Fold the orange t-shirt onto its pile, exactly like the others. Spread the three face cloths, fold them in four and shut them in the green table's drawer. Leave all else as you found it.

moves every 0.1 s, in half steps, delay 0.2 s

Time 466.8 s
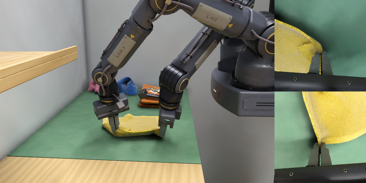C515 R518599487488591539511462592003e577493492 L477598493508595530409519464003e517485446

R500498496500500500524 L499500498501500502524e500510489
R500498496 L498500496e499510487
R501496493498500501505 L498498496498502501507e500506494
R503486492493502503500 L498484496493506503500e502492504
R503474490486502503500 L498472494487510505500e505476513
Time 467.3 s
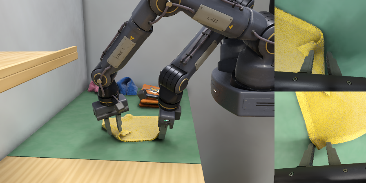C515 R517599486488591539511462592032e576493491 L476598492508595530408519464032e517486444

R503464492484500502500 L497464493484516509500e507466523
R504462494481498501503 L500466494481520508503e508466529
R504466500481496501500 L501470497483520507500
R502472510486494502500 L503474501484520504500
R502474521487492499500 L507478501486524503500
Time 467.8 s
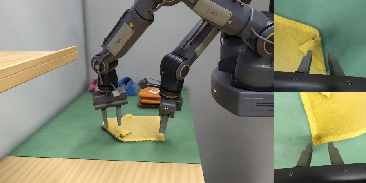C515 R518592483486596526511476596035e577484494 L475591490505598517404509475035e518479448

R504476531487488499500 L509480501486526503500
R504476542487484499500 L511482500486526503500
R503476550487482499500 L514482503487528505500
R503476555488480498500 L516482502487530505500
R504480559488478496500 L516484502487530505500
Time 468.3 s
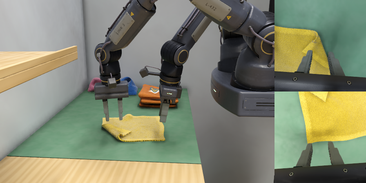C515 R518585491484598512500488599035e575470503 L477586490504600503400504497035e520473454

R503482561490476497500 L516486502489530505500
R501482562492476497500 L516488502491530504500
R502482558493478499500 L515490500494530502500e504492498
R501484560495478498500 L514492503496530502500e504494494
R497486557497478497500 L512496504497528503500e504496494
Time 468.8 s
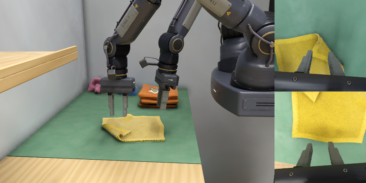C515 R518580506486599499479498598035e566457520 L481583490499600493403501524035e523468459

R491486558497476499500 L513498506499530503500e505496496
R483486559498474501500 L513498506501532502500e503496492
R474488563498472501500 L514498507501534502500
R464490566498472501500 L512498508500534500500
R459490569499470503500 L513500510502534499500
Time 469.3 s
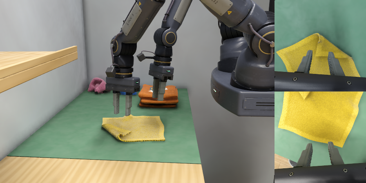C515 R515577521487599493458501591035e558450539 L484582491495600493414499551035e524466457

R453490566499470503500 L514500507501534497500
R453490564499470503500 L514498507499534498500
R459490558499474503500 L510498509500530500500
R463492552501476502500 L510498509500526500500
R469494541501482502500 L509498505499522498500
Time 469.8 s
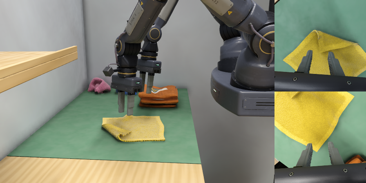C515 R503574539488599489435501576035e550450561 L487582493494600495434500575035e524466455

R478496531499486503500 L508498503499516498500
R490496517 L505500502500508500500
hold
hold
hold
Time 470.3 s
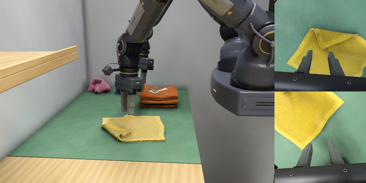C515 R497573547488598487426500567035e547452573 L488582494494600496446500584035e524466454

hold
R502500499
hold
R501500497
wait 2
R503498501
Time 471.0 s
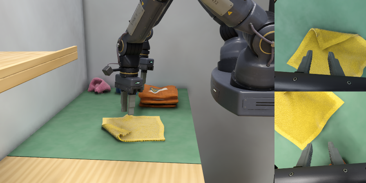C515 R497574546488598487426500567035e547452572 L488582494494600496445500584035e524466454

L503500501500502500505
L501506502501510497500
L500514504503518497510
L500520504502526495500e483530485
L499524507502532495504
L499528507502534495500
L499528507502532495503
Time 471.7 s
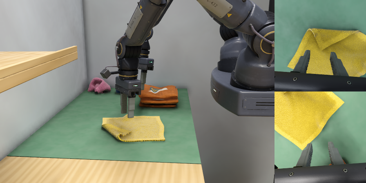C515 R497573547488598487426500567035e547452572 L488585495496600498456500590045e523470453

L499530507503526497500
L500532504501520497500
L501534502
L501536502500504500500
L501534502
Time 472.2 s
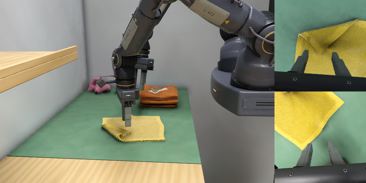C515 R497574547488598487426500567035e547452572 L487593497500600500481500598052e518478452

L500530500
L500518500
hold
hold
hold
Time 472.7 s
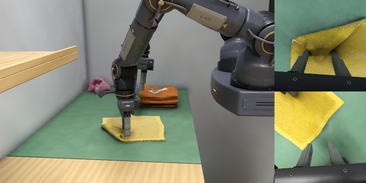C515 R497574547488598487426500567035e547452572 L486602497500600500483500598052e515484454

L503500501500500500491
hold
hold
L502498499
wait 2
L503498501500500500492
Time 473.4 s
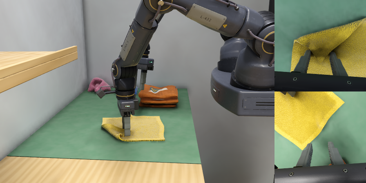C515 R497574547488598487426500567035e547452572 L486602497500600500483500598043e515484454

hold
hold
hold
L502500499
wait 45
L503498501500500500490
hold
hold
hold
hold
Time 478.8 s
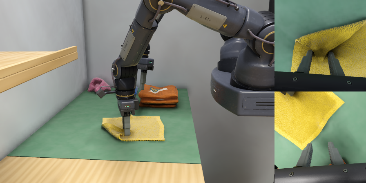C515 R497574547488598487426500567035e547452572 L487602497500600500483500598035e515484454

hold
L500500500500500500492
hold
hold
hold
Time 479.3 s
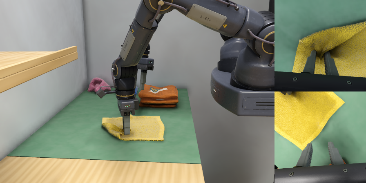C515 R497574547488598487426500567035e547452572 L487602497500600500483500598017e515484454

L502498499501500502492
hold
L503498501500500500500
hold
hold
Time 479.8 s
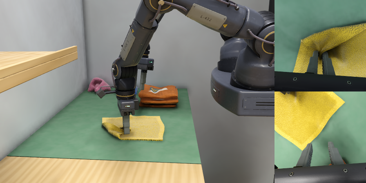C515 R497574547488598487426500567035e547452572 L486602497500600500482500598009e515484454

L502500499500500500495
L502500499500500500495
hold
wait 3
L497484497501498497500e503502486
L491470493500496496500e505500476
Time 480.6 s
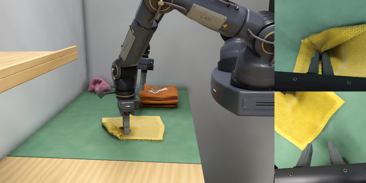C515 R497574547488598487426500567035e547452572 L486602497500600500483500598006e515484454

L485462491501496493500e506496478
L483460490503496490500e507496480
L482464488503494490500e503504481
L481474484502494488500e500510485
L476486484502496488500e494522490
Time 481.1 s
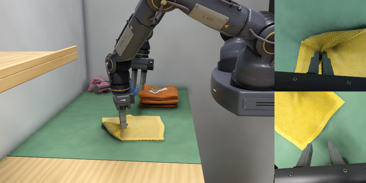C515 R497574547488598487426500567035e547452572 L484595495505600501480500598006e517483449

L474496483502496488500
L470498480502496488500
L468498479504496488500
L468500479504496488500
L470502480504496488500
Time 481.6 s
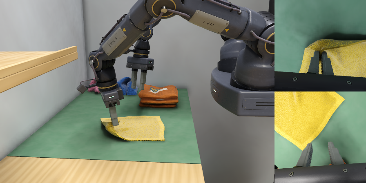C515 R497574547488598487426500567035e547452572 L476591490516599504476500597005e515488446

L474510485503498490500
L477522486503500490500
L480530487501500491500
L485528489501500493500
L493514494
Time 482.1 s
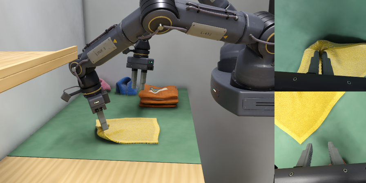C515 R497573547488598487426500567035e547452572 L468594485527596508474500597005e512499447

L499504498
hold
hold
L500498500498500501510
L497498499499500503517
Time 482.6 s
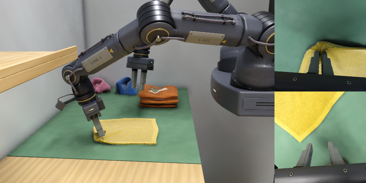C515 R497573547488598487426500567035e547452572 L466598484530595508474500597005e511504449

L497496499
L497496497499498503527
L497496497
L499494498499500503516
R502500499500498500500 L499492498500502504500
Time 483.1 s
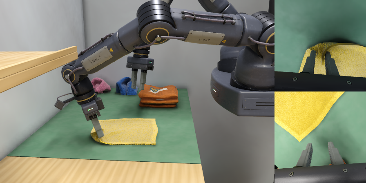C515 R497574547488598487426500567035e547452572 L465598483528596507473500596028e511504449

R504500498 L501488497499502507500
R507500497502494499500 L504478498497506510500
R510500494502492499500 L504466498497510510503
R511502491502490499500 L502460499498514512500
R513504490502488499500 L502462499497518514500
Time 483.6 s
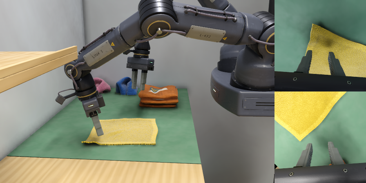C515 R498574546489599487424500565035e547453572 L465594483523597505477500597039e512500447

R513504490501486497500 L504466500498518512500
R511502491501488497500 L506472500499518509500
R510502492500490500500 L506480500499520509500e508484488
R511500491500490500500 L511484500499522509500
R512502493502490499500 L516484498501524508500
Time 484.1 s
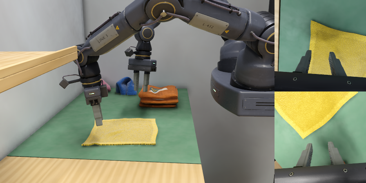C515 R500575543492599487417500556035e546453571 L465586482513599501493500600039e515489445

R513502495502490499500 L519484499501526508500
R513502495500490500500 L523486497500528506500
R511500495500490500500 L525488498500530506500
R510502494502490499500 L527488498503532507500
R511502491502490499500 L530488499503532507500
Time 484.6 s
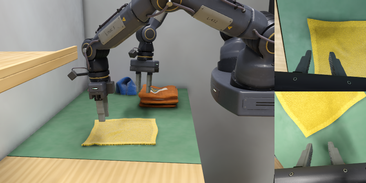C515 R503576541493599487412500548035e546453571 L469582482506600499517500599039e519483441

R512502493500492500500 L532488498502532506500
R511500495500492500500 L533490497502532506500
R511500495500492500500 L533492497502534506500
R512502493502490499500 L533492495502534506500e519488477
R510502494502490499500 L531492496502532506500e517492478
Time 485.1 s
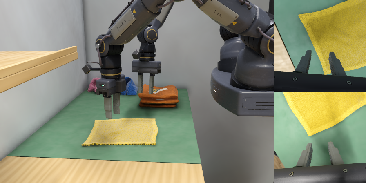C515 R505576540495599488409500541035e546453570 L477580481500600501545499589039e524477436

R510502494500492500500 L532494498502532504500e515494479
R511502495500492500500 L530496499502532504500
R511502495502492499500 L531498496501532502500
R510502494502492499500 L530498499501532502500
R510502494500492500500 L530498499503530501500
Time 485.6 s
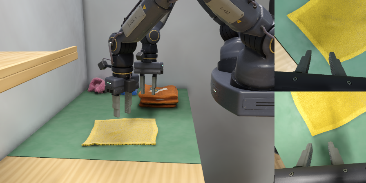C515 R508577538496599488406500533035e546453569 L485579480496600503570500571039e529474431

R513502495500492500500 L532500498502532499500
R513502495502492499500 L532500498500534500500
R512502493503490501500 L532500500501536502500
R512502493501490502500 L534500499503536501497
R512502493500492500500 L536500498502536499500
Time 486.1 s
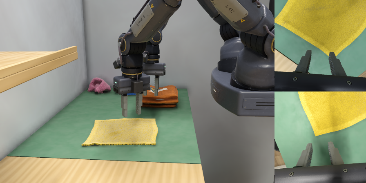C515 R510578536498599490403501526035e546454568 L493579479497600505588500547039e532472427

R510502494502492499500 L535500501500534500500
R510502494502492499500 L531500502500534500500e507506484
R511502495500492500500 L530502501502532499500
R511502495500494500500 L530502499502530499500
R509502496500494500500 L528500500500528500500
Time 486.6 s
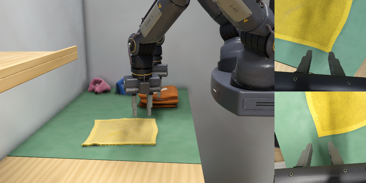C515 R513579534499600491402500518035e546454566 L501579479499600507599500516036e535472423

R507502497502494499500 L524500501500524500500
R507500497 L522500502500520500500
R506500498500496500500 L518500501500518500500
R506500498 L513498501500514500500
R504500500500498500500 L509498501
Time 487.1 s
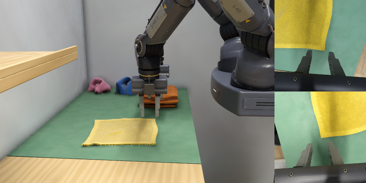C515 R515579533500600491401501513035e545454565 L508580479501600508600500493036e537472421

hold
hold
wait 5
R499518503501500502500 L500518500501500502500
R494538502502500506500 L499538498500500504500
R492554501502498506500 L498554494498500505500
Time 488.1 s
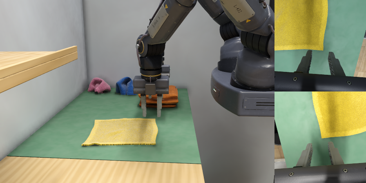C515 R515580532500600491401501512035e545454565 L509580479501600508599500489036e537472420

R490558497502498506500 L500560494499500507500e474536504
R491562499505498507500 L500562494499498507500e473544502
R491558499505498507500 L500558494499498507500
R494550500502500506500 L498548494
R496536502502500504500 L499536498498500505500
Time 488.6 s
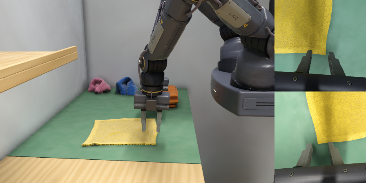C515 R513594532495600494401496511035e539463556 L508594477497600507599504489036e531480421

R498520501 L500518500
L503504501
hold
hold
hold
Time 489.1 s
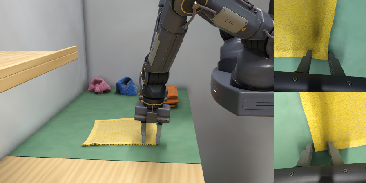C515 R511602532493600496401493510035e535469550 L507602476493600506599507489036e527486423

R503500501 L501500502
R503502501 L501502502
R501504502 L501504502
R501506502
R501506502 L503502501
R503506501
L501504502
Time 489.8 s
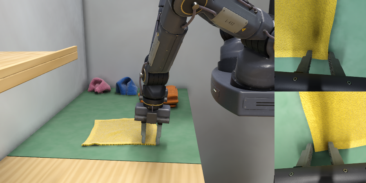C515 R511603532493600496401493510035e535470550 L507602476493600506599507489036e527486423

R501504502501500502496 L501504502500500500495
L500502500
R498504501498500501490 L498502501500500500490
R494504502 L496504502
R496504502500500500496 L497502503501500502494
R496504502 L496502502
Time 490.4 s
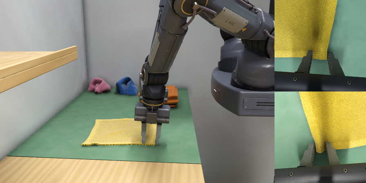C515 R511603532492600496401493510025e535470550 L507603476494600506599507489027e527486423

R498504501500500500495 L496502502500500500494
R496504502 L496502502
R499504503500500500495 L496502502500500500495
R496504502 L496502502
R499504503500500500497 L496502502500500500497
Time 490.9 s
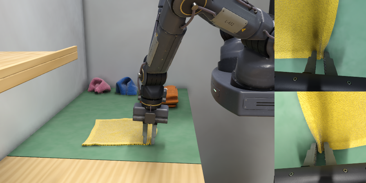C515 R510603532492600496401493510016e534470550 L506603477494600506599507490015e527487423

R497504503
R499504503 L498504501
R499504503 L496504502
R498504501 L496502502
R499504503
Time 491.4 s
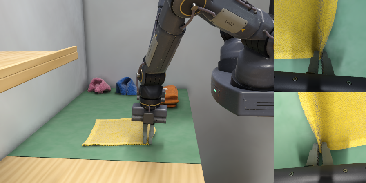C515 R508603532492600496401492510007e534471551 L505603477494600506599507490007e527487423

hold
R501504502 L500504500501500502495
hold
L500504500500500500500
L503504501
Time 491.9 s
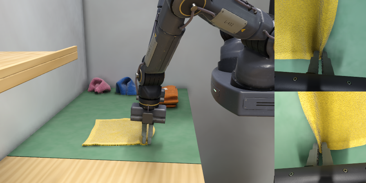C515 R508603532492600496401492510007e534471551 L504603477493600506599507490007e527487423

hold
hold
hold
hold
R493488503499500498500 L494486500499500498500
R484470502498498496500 L485470500500500496500
